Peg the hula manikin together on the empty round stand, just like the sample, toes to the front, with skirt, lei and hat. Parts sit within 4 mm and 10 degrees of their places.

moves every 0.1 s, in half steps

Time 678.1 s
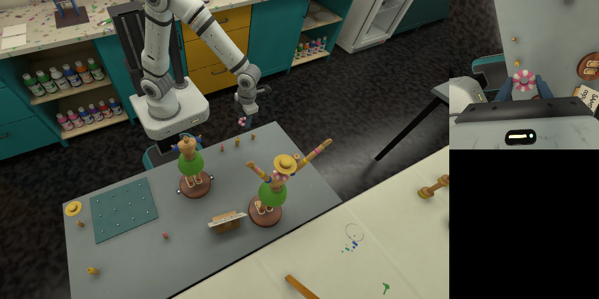C555 R520682415501600500546499411048e452572447

R434422438
R432422439
R431422437
R431424437
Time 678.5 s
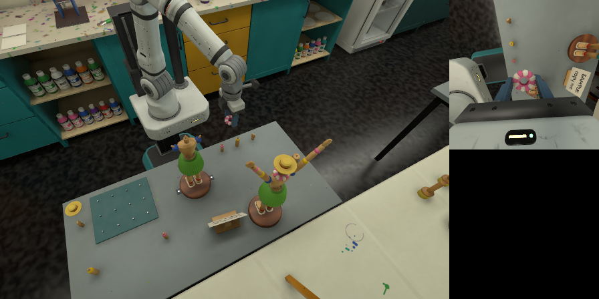C555 R505665402501600500546499411048e437569451

R431426437
R430428436501500502500
R425432434
R423436431
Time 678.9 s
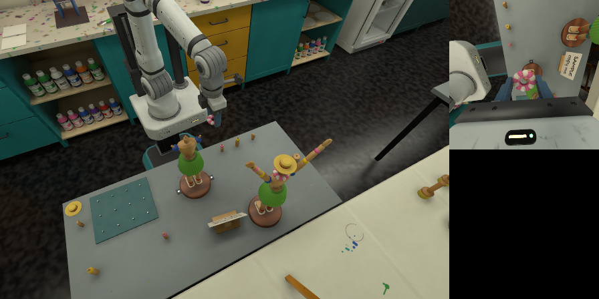C555 R491652390501600501546500411048e429568454

R421444428
R417456426
R415470427
R425488437
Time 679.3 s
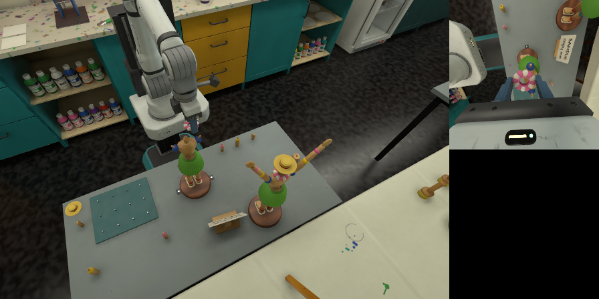C555 R471642373501600501546500411048e427568454

R441500450
R467504470
hold
hold
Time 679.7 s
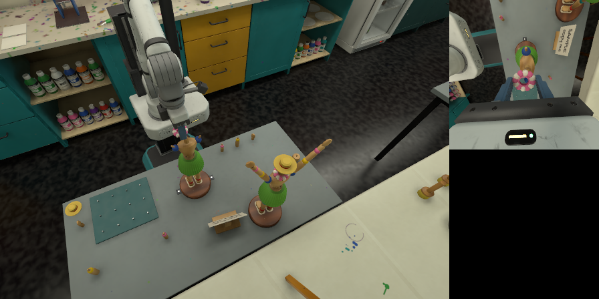C555 R465642368500600500546500411048e427568452

hold
R512504496
R523510494
R521514494497500500500
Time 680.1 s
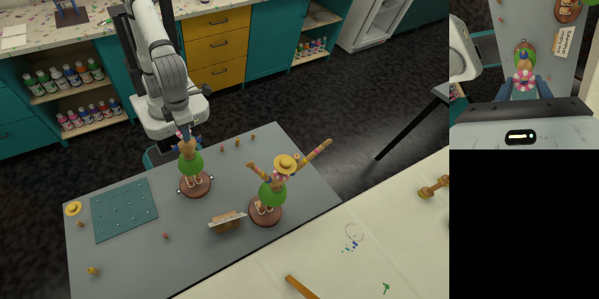C555 R468644367500600500546500411048e429568450

R508516497
R500522500
R500528500
R501526502
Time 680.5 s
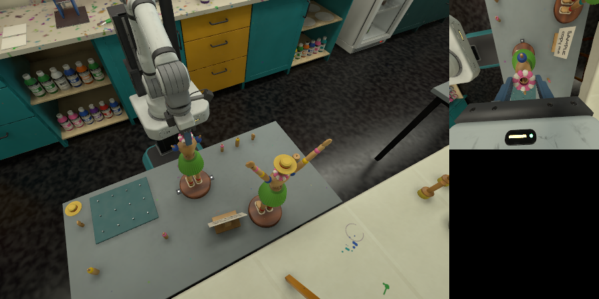C555 R469648367500600499546499411048e429568449

R500518503
R500514500
R500512500
R500512500
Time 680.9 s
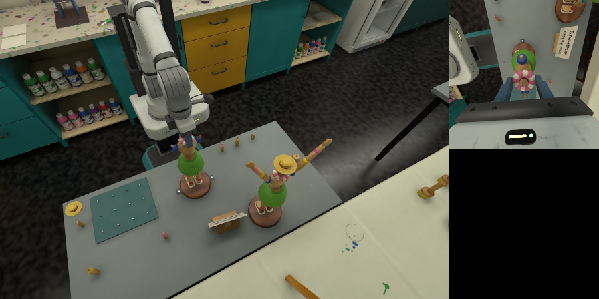C555 R469652367500600499546499411048e429568448

R500512500
R500512500
R500510500
hold
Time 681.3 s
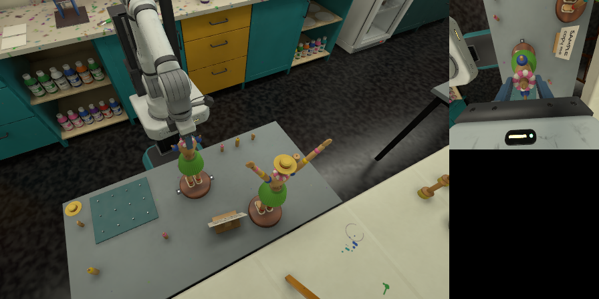C555 R469654367500600499546499411048e430568448

hold
R500500500
hold
hold
R500500500
R500500500500500500515
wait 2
